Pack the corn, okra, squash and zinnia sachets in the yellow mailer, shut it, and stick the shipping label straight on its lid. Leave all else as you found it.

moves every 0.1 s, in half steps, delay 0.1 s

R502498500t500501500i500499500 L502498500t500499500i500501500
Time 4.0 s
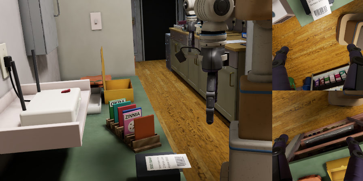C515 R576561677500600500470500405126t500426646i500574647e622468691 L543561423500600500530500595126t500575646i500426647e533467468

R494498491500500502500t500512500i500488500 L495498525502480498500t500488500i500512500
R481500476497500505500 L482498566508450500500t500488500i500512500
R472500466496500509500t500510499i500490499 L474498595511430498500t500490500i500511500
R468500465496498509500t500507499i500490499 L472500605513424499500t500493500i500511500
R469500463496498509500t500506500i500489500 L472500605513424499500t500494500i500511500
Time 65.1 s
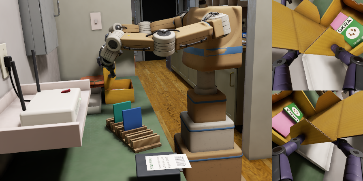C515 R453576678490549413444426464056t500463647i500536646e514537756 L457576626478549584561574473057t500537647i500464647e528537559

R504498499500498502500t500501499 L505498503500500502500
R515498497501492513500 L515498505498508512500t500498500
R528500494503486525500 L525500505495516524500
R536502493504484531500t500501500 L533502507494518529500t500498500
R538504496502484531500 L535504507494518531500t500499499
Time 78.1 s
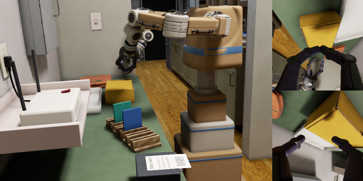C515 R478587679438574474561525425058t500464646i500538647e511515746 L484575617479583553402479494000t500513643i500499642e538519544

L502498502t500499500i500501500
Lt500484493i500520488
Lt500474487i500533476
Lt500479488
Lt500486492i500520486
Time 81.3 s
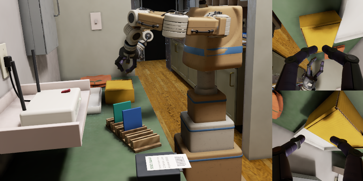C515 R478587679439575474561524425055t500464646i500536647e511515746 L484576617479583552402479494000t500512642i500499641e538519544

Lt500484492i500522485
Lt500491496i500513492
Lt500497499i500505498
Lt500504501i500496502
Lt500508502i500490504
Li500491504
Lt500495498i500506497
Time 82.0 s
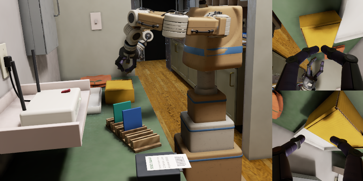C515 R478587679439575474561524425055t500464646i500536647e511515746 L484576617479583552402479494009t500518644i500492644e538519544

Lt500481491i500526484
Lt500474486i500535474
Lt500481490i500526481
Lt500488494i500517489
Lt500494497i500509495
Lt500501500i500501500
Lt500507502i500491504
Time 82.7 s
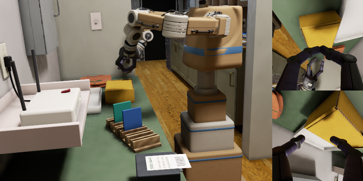C515 R478587679439575474561524425055t500464646i500536647e511515746 L484576617479583552402479494000t500511641i500500641e538519544

Lt500507503i500490505
Lt500502501i500496502
Lt500487495i500517490
Lt500475488i500533477
Lt500477488i500531477
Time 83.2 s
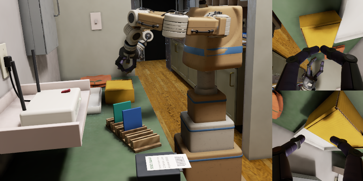C515 R478587679439575474561524425055t500464646i500536647e511515746 L484576617479583552402479494000t500511642i500500641e538519544

Lt500483491i500523484
Lt500490495i500515491
Lt500496498i500506497
Lt500503501i500497502
Lt500508502i500491504
hold
Lt500496499i500504498
Lt500482492i500523486
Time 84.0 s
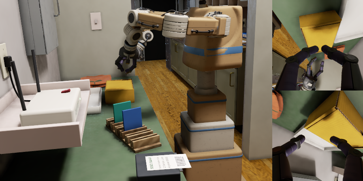C515 R478587679439575474561524425055t500464646i500536647e511515746 L484576617479583552402479494008t500518644i500493644e538519544

Lt500473486i500534475
Lt500480489i500527480
Lt500487493i500518488
Lt500494497i500510494
Lt500500499i500502499
Lt500507502i500492504
Lt500508502i500490504
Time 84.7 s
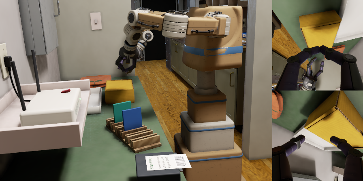C515 R478587679439575474561524425055t500464646i500536647e511515746 L484576617479583552402479494000t500512642i500500641e538519544

Lt500504502i500494503
Lt500489496i500514492
Lt500476488i500531479
Lt500475486i500532476
Lt500484491i500522485
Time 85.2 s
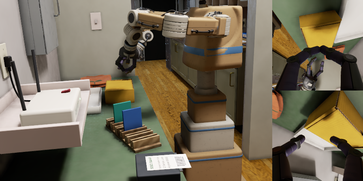C515 R478587679439575474561524425055t500464646i500536647e511515746 L484576617479583552402479494000t500511642i500500640e538519544

Lt500490495i500514492
Lt500497499i500506498
Lt500503501i500497502
Lt500508503i500490505
Li500491504
R504496503500498500500t500505500i500495500 L502496498500500502500t500503501i500494502
R504490509502482498500t500512500i500488500 L498498479497498516500t500500501i500497501
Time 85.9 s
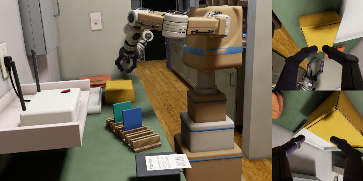C515 R478587679439575474561524425055t500464646i500535647e511515746 L484576617479583552402479494010t500518644i500492645e538519544

R503482515505464497500t500509500i500492500 L495498456494496531500t500500501i500494502
R504476519505454495500t500507498i500488497 L495498444491494541500i500491502
R504474521505450495500t500503500i500497500 L494500440491494545500t500500501
R502476519505448495500t500509498i500488497 L494502442491496543500i500496500
R502476519505448495500t500501501i500500501 L492502441491496543500t500499500i500499500
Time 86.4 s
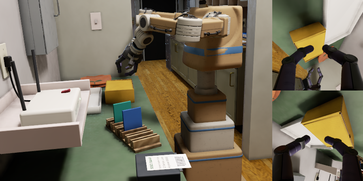C515 R478583682453578459584525452030t500476645i500523646e517516762 L481576605452575546414450493019t500518646i500483647e549523534

R502476519505450495500t500508498i500488497 L492502439493496543500t500499500
R502474519505450497500t500497501i500504502 L492502439493494543500
R500474518505448495500 L492502439493494543500i500501500
R500478518507450495500i500507502 L493500443491494541500t500499500
R501486513505468497500 L496500462494496529500
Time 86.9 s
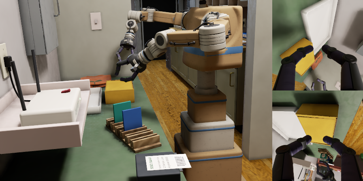C515 R479577687480582447598522496026t500478646i500521646e522515771 L477576588425554538440420495018t500517646i500483647e569530524

L499498487
R504498503
R504498503500500500500
L504496503
R502498500
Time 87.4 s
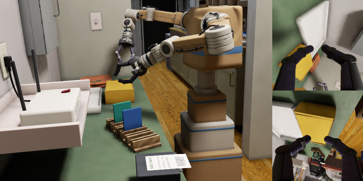C515 R479576688485583446598521506029t500477646i500523647e521513770 L477577585420548536447415496016t500517646i500484647e575532522

B500501500
B499504500
B497509500
B494514500
B492519500
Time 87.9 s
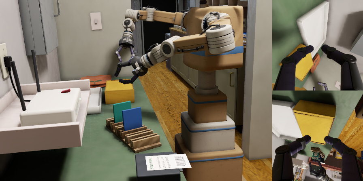C515 R480576685485583446598521506029t500477646i500523647e523513767 L478576582420548536447415496016t500517646i500484647e576532518

B491524500
B490529499
B488533499
B486537500
B484542500
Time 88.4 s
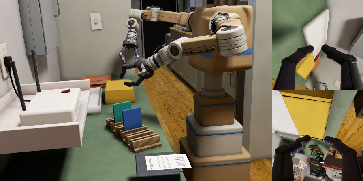C515 R487576671485583446598521505029t500477646i500523647e528513756 L484577568420548536447415496016t500517646i500484647e581532507

B483546500
B482549500
B481552500
B480555500
B479558500
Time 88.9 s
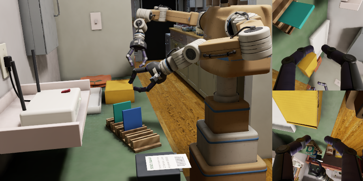C515 R499576644485583446598521505029t500477646i500523647e542513726 L497576541420548536447415496016t500517646i500484647e595532477

B478559500
B477561499
B477562499
B477564500
B477562500
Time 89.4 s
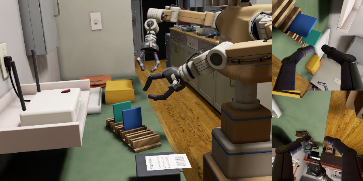C515 R512576615485583446598521505029t500477646i500523647e553513701 L510576512420548536447415496016t500517646i500484647e606532452

B477562500
B477563500
B477562500
B477561499
B479558499
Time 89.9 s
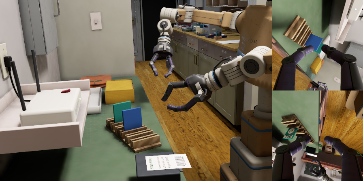C515 R527576583485583446598521505029t500477646i500523647e568513668 L524577480420548537447415496016t500517646i500484647e620532420

B480557500
B480554500
B481551500
B483547500
B484545500
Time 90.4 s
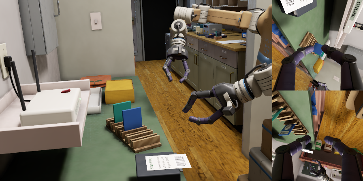C515 R539576555485583446598521505029t500477646i500523647e581513640 L537577452420548537447415496016t500517646i500484647e633532391

B485541500
B486537500
B488532499
B490527499
B492522500
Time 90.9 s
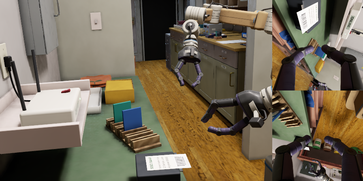C515 R548576535485583447598521505029t500477646i500523647e590513619 L545577433420548537447415496016t500517646i500484647e642532371

B494517500
B496512500
B497507500
hold
hold
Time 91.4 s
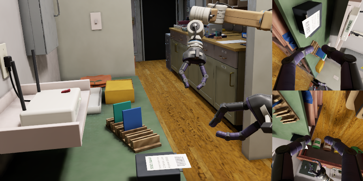C515 R551576529485583446598521505029t500477646i500523647e594513611 L548577426420548537447415496016t500517646i500484647e645532363

hold
hold
hold
hold
hold
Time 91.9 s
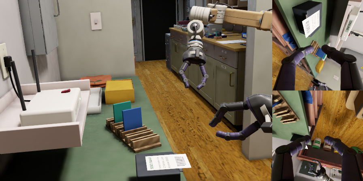C515 R551576529485583446598521505029t500477646i500523647e594513611 L548577426420548537447415496016t500517646i500484647e645532363

L485534513500502508500
L467572522499504516500
L460592524498502520500
L463588523498502520500
L463572519499502516500
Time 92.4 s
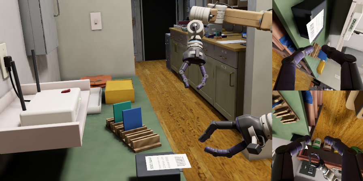C515 R551576529485583446598521505029t500477646i500523647e594513611 L541591430417540538456410497016t500517646i500484647e640541366

L464554515500502512500
L470528508
L475510503
L477502501
L479500502
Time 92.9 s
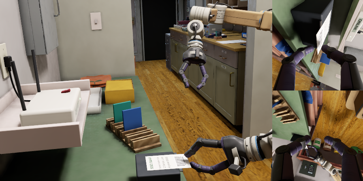C515 R551576529485583446598521505029t500477646i500523647e594513611 L532601432415534539462407498016t500517646i500484647e632552373

L487498501
L496498499
hold
hold
Lt500495500i500505500
hold
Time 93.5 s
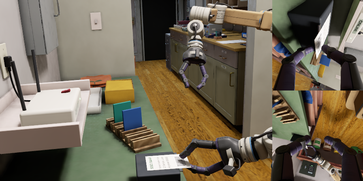C515 R551576529485583446598521505029t500477646i500523647e594513611 L529601432415534539462407498016t500516646i500484647e630552374

Lt500495500i500505500
Lt500495500i500505500
Lt500496500i500505500
Lt500495500i500506500
Lt500499500i500502499
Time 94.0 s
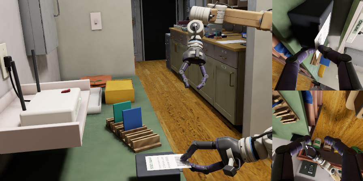C515 R551576529485583446598521505029t500477646i500523647e594513611 L529601432415534539462407498000t500508646i500491647e630552374

Lt500496498i500506497
Lt500495497i500508495
Li500509496
L502494500t500495498
L498478502500500492500i500508497
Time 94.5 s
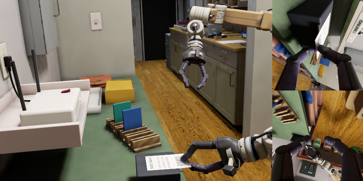C515 R551576529485583446598521505029t500477646i500523647e594513611 L529601432415534539462407498000t500507645i500493646e630552374

L492462500501500484500
L490452500500500482500i500507498
L489450502500500480500t500495498
L490450500500500480500e475454501
L490448500500500482500i500506497e474456505
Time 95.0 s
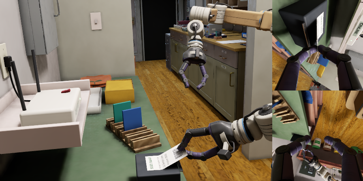C515 R551576529485583446598521505029t500477646i500523647e594513611 L527591432421547539448415497000t500507646i500494646e626542372

L496440501501500486500e481456502
L500434502500500492500e487464501
L504430503e494468499
L509430508
L522440533
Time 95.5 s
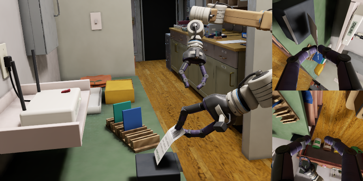C515 R551576529485583446598521505029t500477646i500523647e594513611 L526576432424552539442418497000t500507646i500494646e625534372

L534454562
L542468584500498502500
L546478595
L547484598500498500500
L547486598e442482551
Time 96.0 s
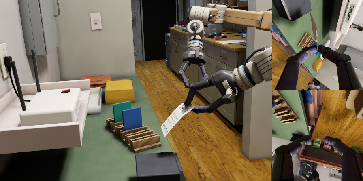C515 R551576529485583446598521505029t500477646i500523647e594513611 L535567451423552538443418497000t500507646i500494646e620530375

L549484600500498500500e432474562
L544486591e434472570
L531488559
hold
hold
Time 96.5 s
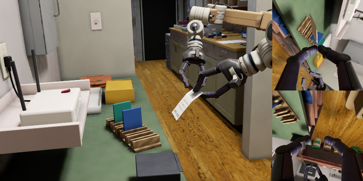C515 R551576529485583446598521505029t500477646i500523647e594513611 L545565471423552537443418496000t500507646i500494646e605524390

hold
hold
hold
B500499500
B502494500
B504488500
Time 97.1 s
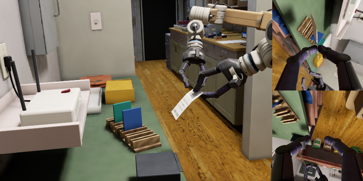C515 R551576529485583446598521505029t500477646i500523647e593513612 L545565471423552537443418496000t500507646i500494646e605524391

B507482500
B509475500
B511469500
B513464500
B515459501
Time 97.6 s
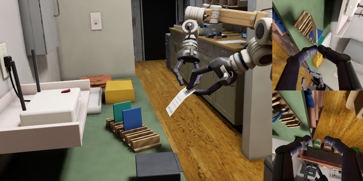C515 R545576542485583446598521505029t500477646i500523647e587513626 L539565484423552537443418496000t500507646i500494646e599524405

B517453501
B518449500
B519445500
B521440500
B523437500
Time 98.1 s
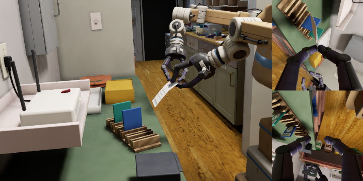C515 R534576567485583446598521505029t500477646i500523647e576513653 L528565509423552537443418496000t500507646i500494646e587524432

B524434500
B524433500
B525431500
B525431501
B525429501
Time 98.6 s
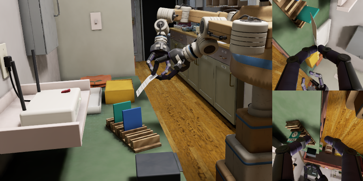C515 R521576599485583446598521505029t500477646i500523647e563513681 L515565540423552537443418496000t500507646i500494646e575524459

B524431500
B524432500
B525432500
L502498502 B523436500
B522439500
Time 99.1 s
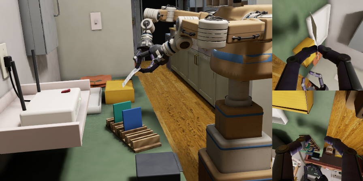C515 R505576635485583446598521505029t500477646i500523647e547513717 L499565577423552537443418496000t500507646i500494646e559524496

Lt500494497i500506498 B521441501
B520443501
B518449500
B517454500
B515458500
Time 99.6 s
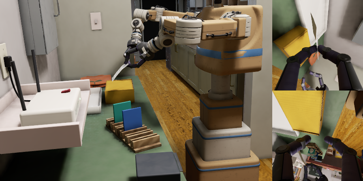C515 R492576665485583446598521505029t500477646i500523647e534513747 L486565607423552537443418496000t500507645i500494646e546524525

B513464500
B511469500
B508476500
B506481500
B504488500
